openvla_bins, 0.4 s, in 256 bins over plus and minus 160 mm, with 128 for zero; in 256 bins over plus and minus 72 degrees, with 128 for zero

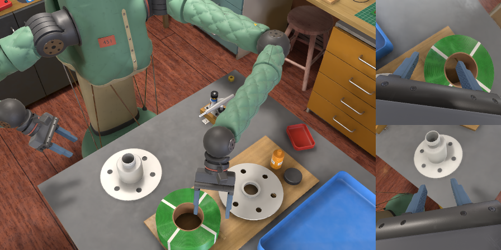R -377 68 1279, 70 49 52, -7 77 -64, 51. L 68 249 1141, -9 97 21, -99 -11 10, 79. Camera 1168, 0 -64 -77

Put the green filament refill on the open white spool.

128 128 128 128 128 128 117 128 131 132 128 128 128 183
